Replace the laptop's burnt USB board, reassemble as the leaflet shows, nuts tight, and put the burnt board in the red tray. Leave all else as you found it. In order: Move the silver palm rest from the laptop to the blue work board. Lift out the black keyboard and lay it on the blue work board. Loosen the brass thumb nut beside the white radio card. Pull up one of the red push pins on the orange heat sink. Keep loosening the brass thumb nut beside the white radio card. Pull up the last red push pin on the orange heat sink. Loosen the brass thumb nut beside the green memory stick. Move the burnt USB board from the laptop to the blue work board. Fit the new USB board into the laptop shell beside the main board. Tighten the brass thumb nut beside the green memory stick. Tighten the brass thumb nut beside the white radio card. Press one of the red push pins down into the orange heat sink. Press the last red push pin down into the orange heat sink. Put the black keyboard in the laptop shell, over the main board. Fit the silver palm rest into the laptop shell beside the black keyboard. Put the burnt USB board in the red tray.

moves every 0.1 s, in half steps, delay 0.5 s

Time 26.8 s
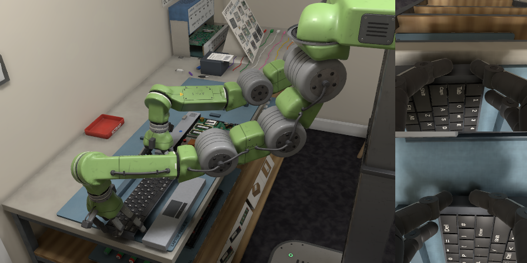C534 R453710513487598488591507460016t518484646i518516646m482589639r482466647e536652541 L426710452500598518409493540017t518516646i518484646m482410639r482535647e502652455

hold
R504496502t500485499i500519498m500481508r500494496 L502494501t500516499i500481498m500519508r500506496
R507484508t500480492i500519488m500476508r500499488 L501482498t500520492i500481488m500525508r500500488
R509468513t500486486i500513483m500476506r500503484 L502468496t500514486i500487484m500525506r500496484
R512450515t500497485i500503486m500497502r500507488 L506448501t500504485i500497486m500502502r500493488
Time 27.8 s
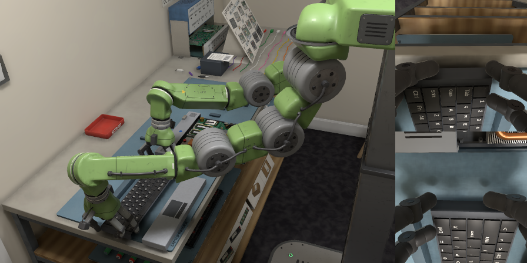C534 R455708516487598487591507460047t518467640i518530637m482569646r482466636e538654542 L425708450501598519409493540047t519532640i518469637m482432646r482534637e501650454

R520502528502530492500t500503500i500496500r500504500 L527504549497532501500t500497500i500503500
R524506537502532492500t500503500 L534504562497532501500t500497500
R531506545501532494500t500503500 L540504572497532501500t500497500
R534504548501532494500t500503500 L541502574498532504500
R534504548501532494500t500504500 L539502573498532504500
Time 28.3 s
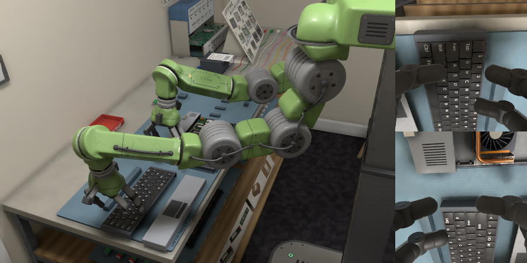C534 R460695524486598487589507454032t518472630i518520631m482573647r482481631e542654546 L430694457500598518411492545033t519528631i518479631m482426647r482520631e506647458

R532504548501532494500t500508500 L538504571496532503500t499499500
R530504547502530492500t500506498i500494497m500490503r500505497 L539504569497532501500t499494500
R529504548502530492500t500512494i500483490m500466506r500517490 L538506571499530502500t500491498i500505498m500509503r500495498
R531506549501532494500t500502500i500501500m500496499r500499500 L538504571498530504500t500484494i500517491m500533507r500483491
R534506548501532494500t500499502m500499497 L538504571496532503500t500499500i500499500m500504499r500501500
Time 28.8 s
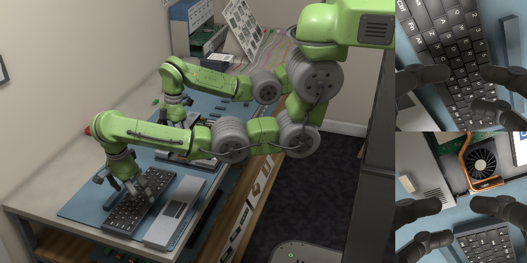C534 R466696535489599492572502430024t518476630i518516631m482573647r482485631e546657550 L439696474503599515429492570026t519524631i518482631m482426647r482518631e513650466

R534504548501530494500m500504495 L540504572497532501500i500495502m500502497r500505502
R532506548501530494500t500496501m500495497 L540502572499530502500m500495495
R530504547501532494500t500499501m500491499 L539504569498530504500t500502501m500504497
R530504547502532492500t500501501m500488500 L538504571498532504500m500509499
R532506548500530491500t500501500m500487497 L538504571497532501500m500510499
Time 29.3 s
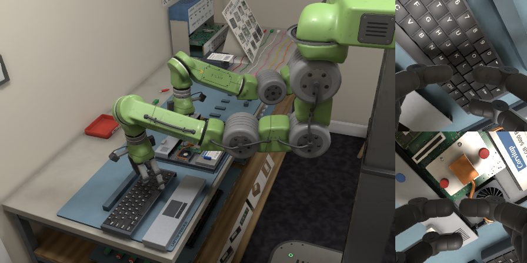C534 R474698548493600495548499412002t518488627i518506625m482553651r482494625e552661555 L448697493503599511452492588011t518514629i518488629m482435650r482513628e521652474

R532506548501530494500t500499500m500488494 L538504571497532501500m500512500
R531504549501532494500m500487487 L538504571498530504500t500501500m500512496
R531504549501532494500t500499500m500488487 L541504570498530504500t500502500m500513491
R532506548501532494500m500489490 L541504570498532504500m500513486
R530504547501530494500t500501500m500490496 L539504569499532502500t500501500m500512488
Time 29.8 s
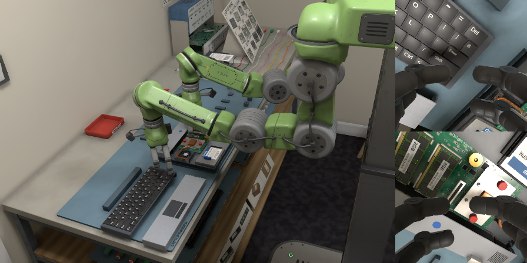C534 R483699561498600497520498402016t518483631i518515630m482551646r482485630e557662559 L459699512503600507480494598019t518518631i518483630m482444647r482517630e527653481

R530504547502530492500t500502500m500491499 L537504568499530502500m500511492
R529504544502530492500m500488500 L536504567498530504500t500499500m500510497
R528506539501526494500t500505496i500489495m500489495r500511495 L533504559498526504500t500498500m500510499
R521504533500522496500t500513491i500478486m500479487r500522486 L528502548499522502500t500498498i500507497m500507497r500493497
R517500524502516496500t500499500i500502501m500497500r500498501 L521500533502516501500t500489493i500519489m500518490r500481489
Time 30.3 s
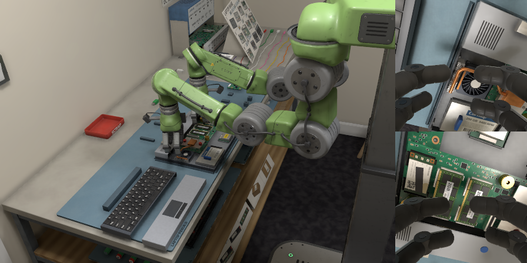C534 R491701574502600497490497401017t518483631i518516630m482530632r482485630e562663564 L469700532502600502510497599020t518519631i518483630m482464638r482517630e530653488

R512500513501510498500t500495504i500509505 L514500521502510501500t500500501i500499501m500504501r500501501
R507500504 Lt500497499i500502499m500506499r500498499
L502500501t500506504i500488506m500495505r500511506
L501498498500500500500i500493503r500507503
L501498498
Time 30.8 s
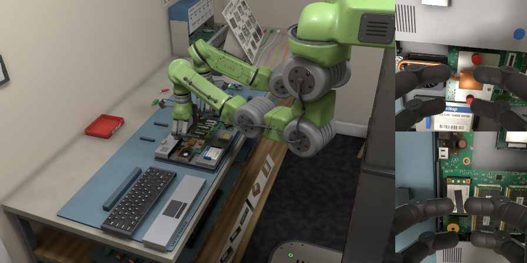C534 R498702585507600496465499407001t518489627i518506626m482513626r482494626e565662568 L477702549500600499536500593018t518518630i518484630m482479630r482517630e532652496

hold
hold
hold
hold
hold
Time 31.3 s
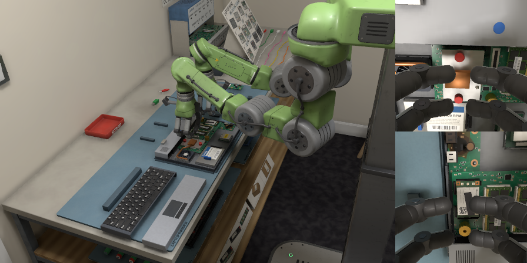C534 R499703587508600496460499408015t518484631i518515631m482515630r482485630e566662568 L479702552500600500540500592015t518516630i518485630m482484629r482514629e532652497

R501512498 L501502498498500495500
R501526498501502498500e498512499 L501506498496500489500
R501532498e501510498 L498510499493500483500
R499532497e504510497 L498514499490500479500
R501526498e504512497 L501516498489500477500
R500520496e503510499 L501514498489500477500
R493510487 L499512497494500481500
